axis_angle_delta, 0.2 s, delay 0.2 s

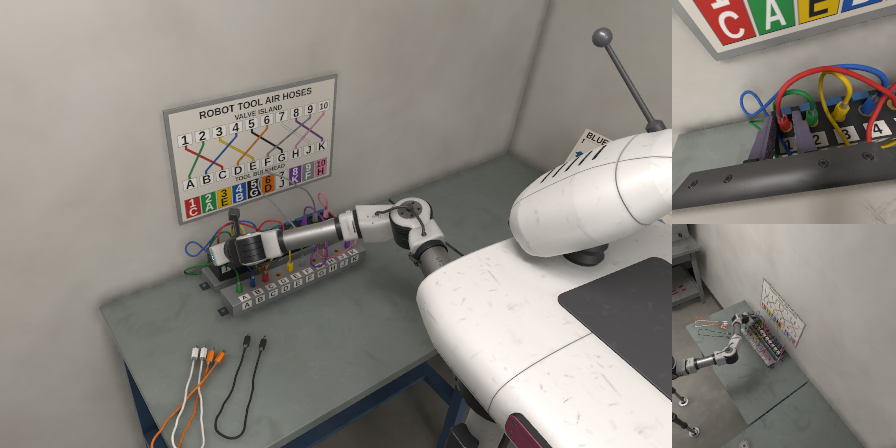R 944 248 109, 80 11 -58, 14 -99 0, 24. Base. Camera -142 542 1025, 69 -41 -60, -47 -88 6

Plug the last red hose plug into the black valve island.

position: -1.3 -0.1 1.1; rotation: -0.19 0.64 0.75 0.7
base: 0.0 0.0 0.0
